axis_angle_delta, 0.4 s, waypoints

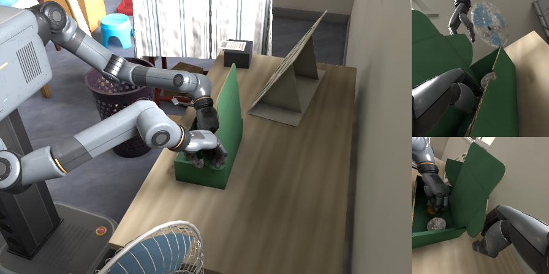R 710 -20 165, 11 11 -99, 64 75 16, 20, tips 17 29 123, 25 65 124, 6 65 124, -14 65 121. L 648 163 32, 23 -27 -93, -57 74 -36, 0, tips 16 -48 120, 24 -53 125, 6 -53 124, -13 -52 121. Base. Camera 1008 -765 926, -28 71 -64, 93 36 -2

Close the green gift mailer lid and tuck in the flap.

right position: -4.1 4.3 1.5; rotation: 0.01 0.01 -1.00 15.7; gripper: 2.0; thumb: 0.0 -0.1 0.0; index: 0.0 -0.1 0.1; middle: 0.0 -0.1 0.0; ring: 0.0 0.0 0.0
left position: 0.0 0.0 -1.4; rotation: 0.29 0.96 -0.05 1.0; gripper: 0.0; thumb: 0.4 -1.9 -0.9; index: -0.1 1.8 -0.8; middle: 0.0 0.8 -0.3; ring: 0.0 0.0 0.0
base: 0.0 0.0 0.0
